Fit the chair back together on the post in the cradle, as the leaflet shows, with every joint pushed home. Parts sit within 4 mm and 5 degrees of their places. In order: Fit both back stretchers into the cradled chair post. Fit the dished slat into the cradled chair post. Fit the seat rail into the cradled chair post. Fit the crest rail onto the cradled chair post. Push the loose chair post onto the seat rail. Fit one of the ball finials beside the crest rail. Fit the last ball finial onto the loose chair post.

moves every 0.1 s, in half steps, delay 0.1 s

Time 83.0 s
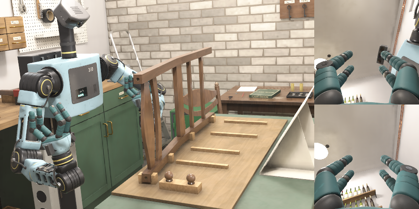C513 R411572545478403507408523532057t519463631i519537631m481537631r481463630e373628601 L471572680479403510413523543058t519537631i519463631m481463631r481536631e489603751

B500457500
B500463500
B500469499
B500475499
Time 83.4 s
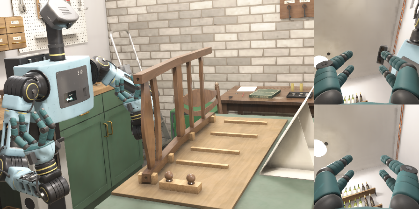C513 R404572530478403507408523532057t519463631i519537631m481537631r481463630e365628585 L464572665479403510413523543058t519537631i519463631m481463631r481536631e481603734

B500482500
B500489500
hold
hold
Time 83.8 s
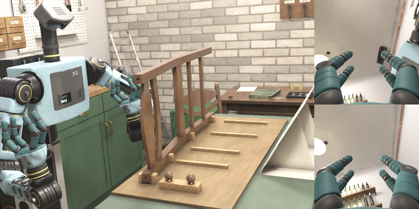C513 R401572524478403507408523532057t519463631i519537631m481537631r481463630e362628577 L461572659479403510413523543058t519537631i519463631m481463631r481536631e477603727

hold
hold
hold
hold
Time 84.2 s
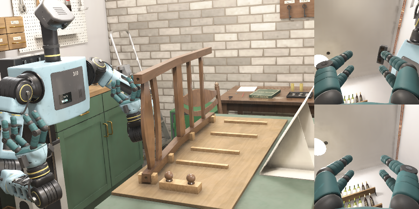C513 R401572524478403507408523532057t519463631i519537631m481537631r481463630e362628577 L461572659479403510413523543058t519537631i519463631m481463631r481536631e477603726

hold
hold
R510496502502504505500
R521496502506508511500
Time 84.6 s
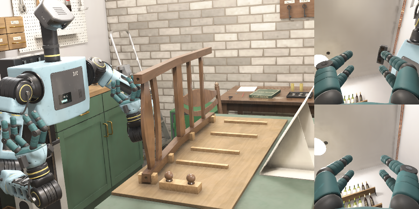C513 R401572524478403507408523532057t519463631i519537631m481537631r481463630e361628577 L461572659479403510413523543058t519537631i519463631m481463631r481536631e477603726

R545492500511516521500
R564490501516524532500
R581488502518530541500
R591488503520534548500
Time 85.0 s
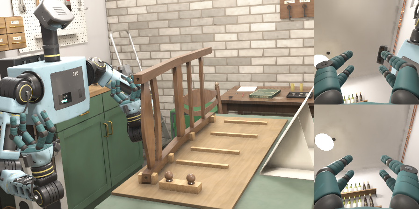C513 R409571524491400502410509542057t519463631i519537631m481537631r481463630e361628578 L461572659479403510413523543058t519537631i519463631m481463631r481536631e477603727

R596490507518536552500
R597492510518536554500t499506500i500494500m500494500r500506500
R596494514513536554500t499512500i500488500m500488500r500512500
R592496517511534556500t500512500i500488500m500488500r500512500
